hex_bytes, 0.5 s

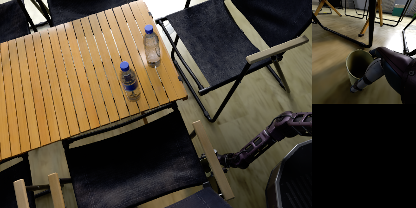R 112 1457 429, -48 82 -32, -55 0 83, 80, tips 13 -13 102, 18 86 105, 3 73 105, -10 70 102, -23 68 91. Camera 1520, -8 88 47, 100 9 0

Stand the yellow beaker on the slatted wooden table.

7FE8018038008008005DA80090A8328037778148007DD7F780084C8008018797FD
